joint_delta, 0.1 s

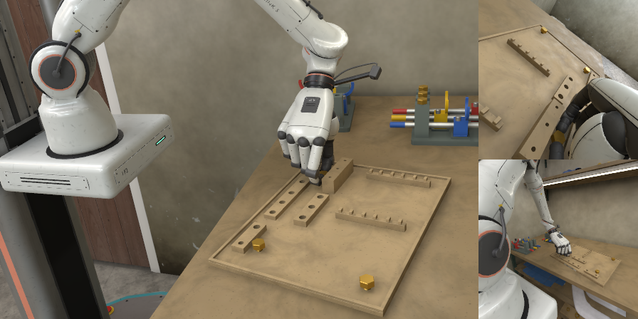R joints -26 40 99 -56 79 122, 564 109 11, 0 0 -100, -12 -99 0, 5, tips 25 47 154, 26 84 156, 9 62 90, -14 59 81, -31 59 73. Torso joints 546. Base. Camera 798 -847 541, -36 83 -42, 93 34 -13

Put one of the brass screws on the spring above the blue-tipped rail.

R500493502499506495495t500506498i501494498m500501499r499502499l500501499 B500500500
